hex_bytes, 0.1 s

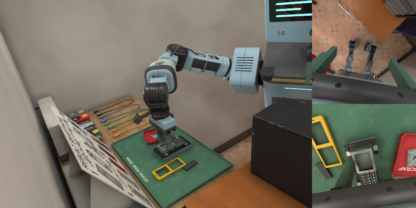R -46 535 729, 0 100 -1, -52 1 85, 41. L 475 334 660, 0 100 0, -88 0 48, 110. Base. Camera 1427, -7 45 89, 99 15 0

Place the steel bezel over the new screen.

8058038198008007F2AC0800800800800800800000800800800
